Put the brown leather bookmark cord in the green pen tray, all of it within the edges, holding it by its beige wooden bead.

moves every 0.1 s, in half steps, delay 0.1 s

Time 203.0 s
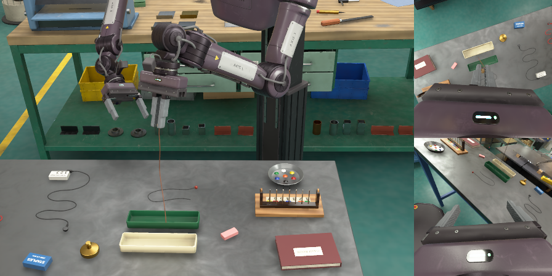C533 R430704608541550424429465439110e422614715 L464658518481591464411500546008e542659575

L527508520494500502500e536512502
L525512520494500502500
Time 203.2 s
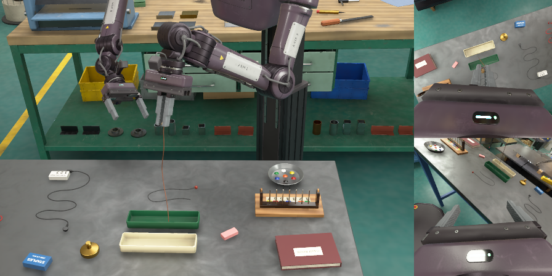C533 R430704608541550424429465439110e422614715 L467659521480590462411500546008e546660576

L525514518496500504500
L519516513496500504500
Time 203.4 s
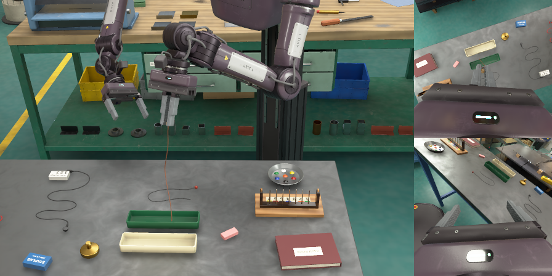C533 R430704608541550424429465439110e422614715 L469661523480589460411501546008e550662577

L511520509496500502500
L506526504496500502500
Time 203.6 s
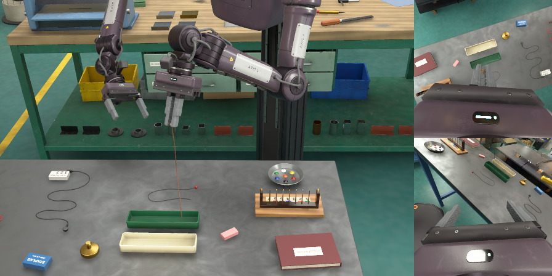C533 R430704608541550424429465439110e422614715 L471663524479588458411500546008e553663578

L502530500496500504500
L492532496494500504500
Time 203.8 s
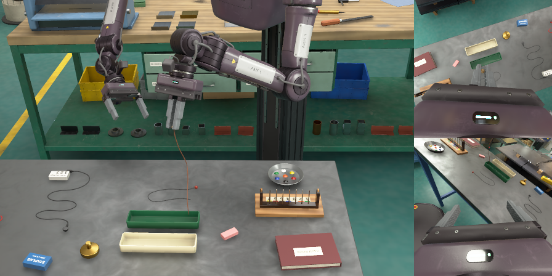C533 R430704608541550424429466439110e422614715 L471666524478587457411500546008e556663578

L481530491494500504500
L467526482496500504500
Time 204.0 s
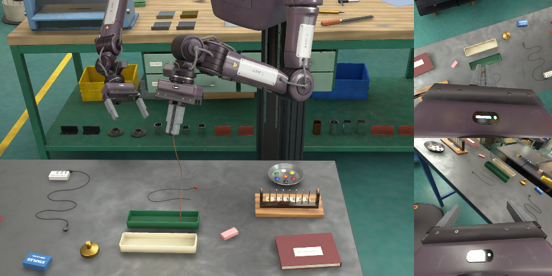C533 R430704608541550424429466439110e422614715 L469670524477586454411501546008e558663577

L455524475496500502500
L454526471500500500500
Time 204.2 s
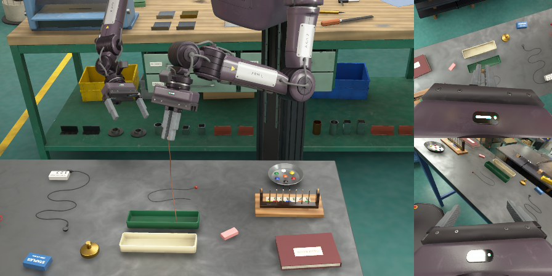C533 R430704608541550424429465439110e422614715 L465673521476585453411500546008e555662575

L460532471
L463542480502498500500
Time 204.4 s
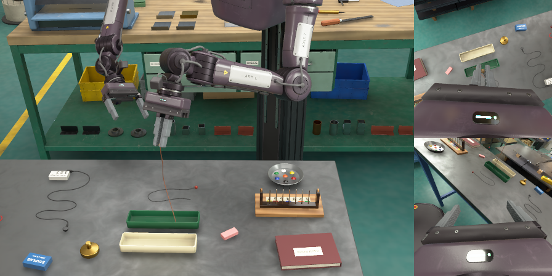C533 R430704608541550424429466439110e422614715 L459676518477586454411501545008e551660574

L465554488502494500500
L472558492502488500500
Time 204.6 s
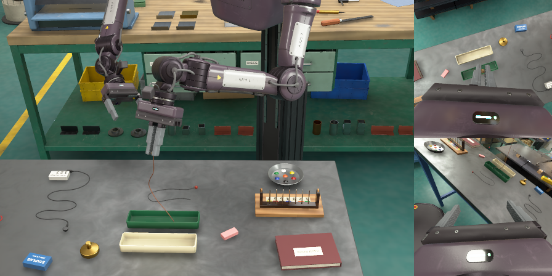C533 R430704608541550424429466439110e422614715 L455681516478586454410501544008e548659573

L480556497500484500500
L496556498500482502500
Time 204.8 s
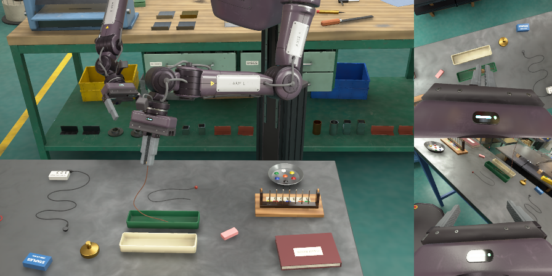C533 R430704608541550424429465439110e422614715 L452688515481586453408501539008e546658571

L512558497500480502500
L530560496500478500500
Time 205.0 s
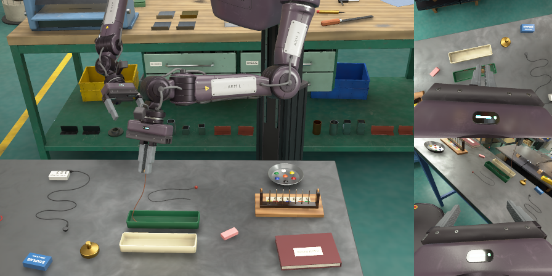C533 R430704608541550424429466439110e422614715 L452695515484586452405500533008e546658571

L542560495500476500500e510506505
L554568495500478500500e519512511
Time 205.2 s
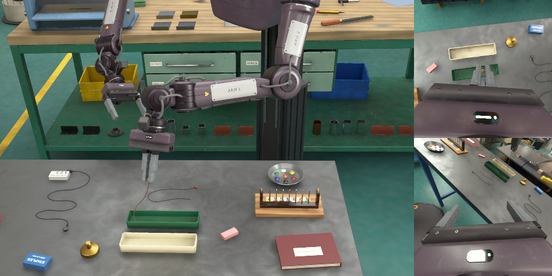C533 R430704608541550424429466439110e422614715 L455701514488586451403501524008e548658571

L562574498500480500500e527512512
L564574496498484500500e531512512
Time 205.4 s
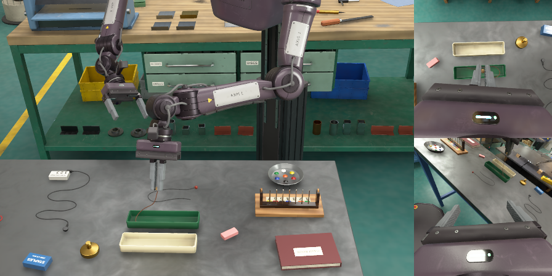C533 R430704608541550424429466439110e422614715 L461709514492586450401500516008e552660573

L562570494500488500500
L554564495500492500500
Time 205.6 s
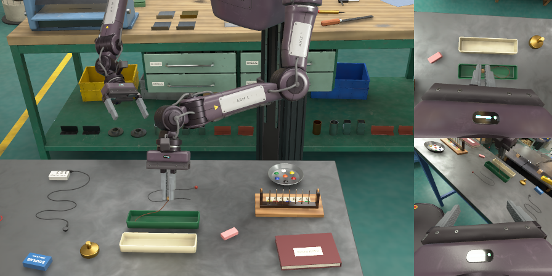C533 R430704608541550424429465439110e422614715 L468718513495586449401500510008e555661574

L544554497
L530546500
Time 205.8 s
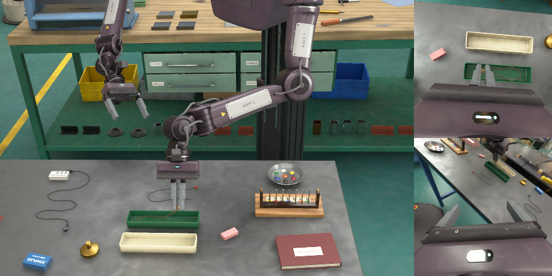C533 R430704608541550424429466439110e422614715 L473724513496586449400500508008e558662575

L516542499
L506530500
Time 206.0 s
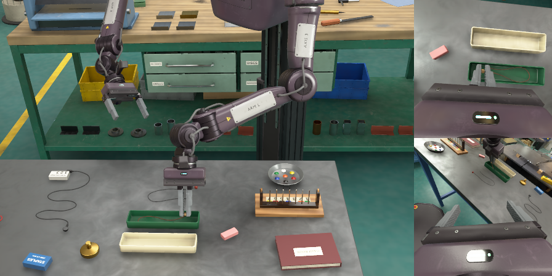C533 R430704608541550424429465439110e422614715 L476730512496586449400501508008e559663576

L502518502
L502508502
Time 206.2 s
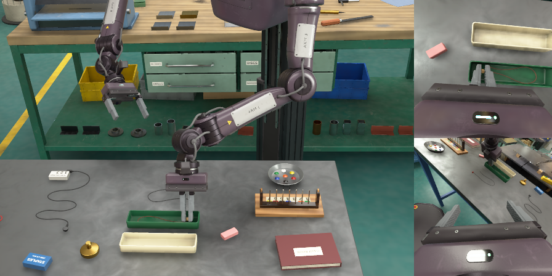C533 R430704608541550424429466439110e422614715 L476733512496586449400501508008e558663576

hold
hold
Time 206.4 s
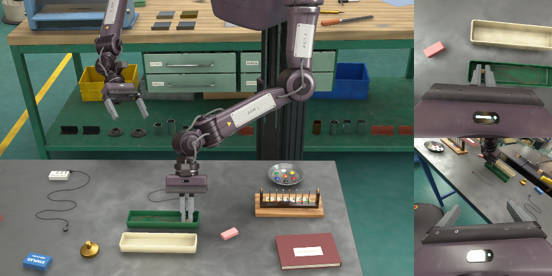C533 R430704608541550424429466439110e422614715 L476734513496586449400501508008e558663577

L502498500500500500510
L502498500500500500507
hold
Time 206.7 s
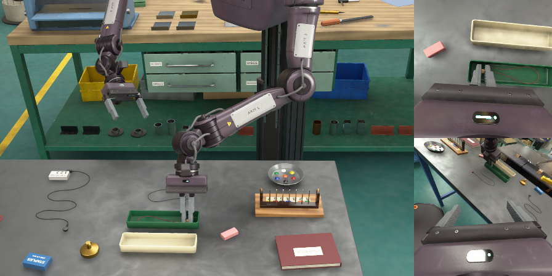C533 R430704608541550424429465439110e422614715 L476733513497586449400501508008e558663576

hold
hold
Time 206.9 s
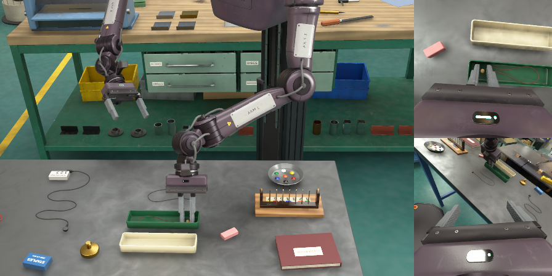C533 R430704608541550424429466439110e422614715 L476733513496586449400501508015e558663576

hold
L502494500
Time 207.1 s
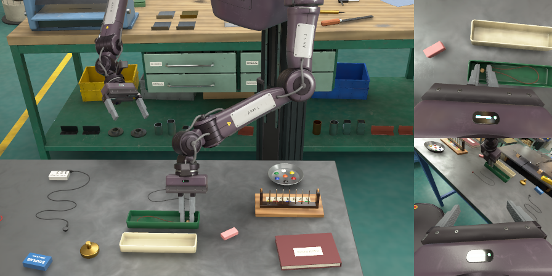C533 R430704608541550424429466439110e422614715 L476733513496586449400501508015e558663576

L502482500
L502466500
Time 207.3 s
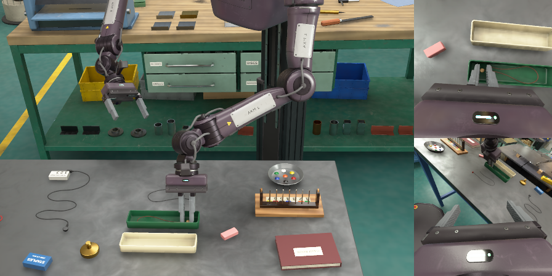C533 R430704608541550424429466439110e422614715 L476732513496586449400501508015e558663576

L502450502
L499436510500500500540
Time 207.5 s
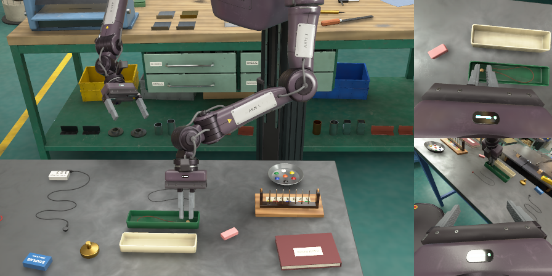C533 R430704608541550424429466439110e422614715 L476727513496586449400501508015e560663575

L495424524500500500540
L490416535500500500540
